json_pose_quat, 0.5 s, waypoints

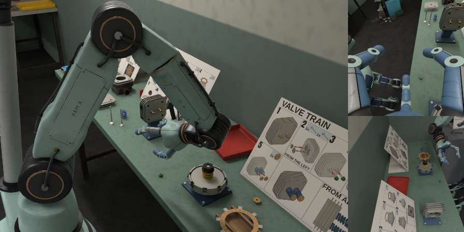R 295 76 192, -24 85 -47, 83 -8 -56, 80, tips 0 -55 146, 39 23 147, -39 23 147. Base. Camera -111 -691 769, 46 73 -50, 85 -53 1
{"arm": {"position": [0.295, 0.076, 0.192], "rotation": [0.489, -0.718, -0.471, -0.155], "gripper": 0.080, "thumb": [0.000, -0.055, 0.146], "index": [0.039, 0.023, 0.147], "middle": [-0.039, 0.023, 0.147]}, "base": [0.000, 0.000, 0.000]}

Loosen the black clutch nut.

{"arm": {"position": [0.304, 0.044, 0.178], "rotation": [0.384, -0.795, -0.469, -0.027], "gripper": 0.058, "thumb": [0.000, -0.043, 0.146], "index": [0.029, 0.016, 0.146], "middle": [-0.029, 0.016, 0.146]}}
